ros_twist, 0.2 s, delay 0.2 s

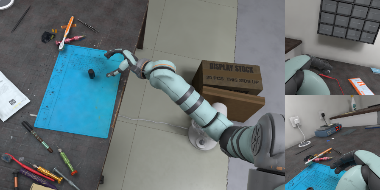R 462 -515 842, 81 26 -52, 31 -95 1, 64, tips 13 1 104, 18 78 105, 3 77 105. L 514 57 1033, 37 -74 -56, -91 -42 -3, 81, tips 13 10 103, 18 -89 104, 3 -89 105. Camera 309 -54 1591, 2 -45 -89, -98 -20 8

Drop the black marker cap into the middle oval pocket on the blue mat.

right_twist: {linear: {x: 0.005, y: -0.002, z: 0.000}, angular: {x: 0.00, y: 0.00, z: -0.02}}
right_gripper: {position: 0.063}
right_thumb: {thumb_x: 0.000, thumb_y: 0.000, thumb_z: 0.000}
right_index: {index_x: 0.000, index_y: 0.000, index_z: 0.000}
right_middle: {middle_x: 0.000, middle_y: 0.000, middle_z: 0.000}
left_twist: {linear: {x: -0.001, y: 0.000, z: 0.002}, angular: {x: 0.00, y: 0.00, z: 0.00}}
left_gripper: {position: 0.081}
left_thumb: {thumb_x: 0.000, thumb_y: 0.000, thumb_z: 0.000}
left_index: {index_x: 0.000, index_y: 0.000, index_z: 0.000}
left_middle: {middle_x: 0.000, middle_y: 0.000, middle_z: 0.000}
